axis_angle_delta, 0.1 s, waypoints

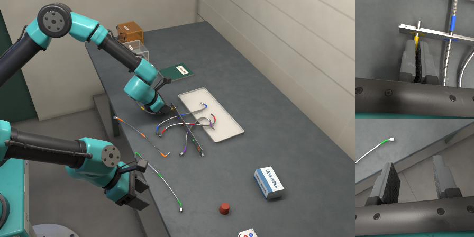R 525 -382 189, 65 -25 -71, -25 -96 11, 50. L 750 113 33, 66 7 -75, 11 -99 0, 4. Camera 429 -876 953, 26 68 -69, 95 -32 4

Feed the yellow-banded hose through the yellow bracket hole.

right position: 0.0 0.0 0.0; rotation: -0.62 0.63 -0.46 0.2
left position: 0.8 0.1 -0.2; rotation: 0.16 -0.99 0.00 6.0; gripper: 0.0
